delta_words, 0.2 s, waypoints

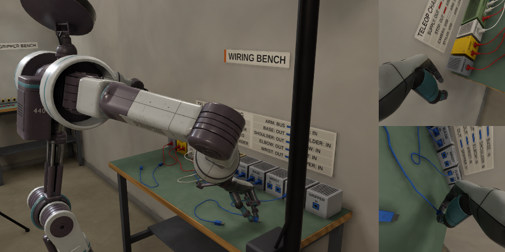R 230 685 1181, 40 82 -42, 73 -2 68, 2, tips 21 41 153, 24 71 155, 9 55 79. L -217 537 2162, -2 92 38, -100 0 -5, 14, tips 21 -34 153, 23 -83 155, 9 -54 93. Base. Camera 739, 0 27 96, 100 2 0

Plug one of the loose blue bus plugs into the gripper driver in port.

R right 20 up 13 away 5 tipaway 1 ccw 4 close 2t502514496i502487496m500500500 L right 0 open 1t500501500m500500500 B500500500
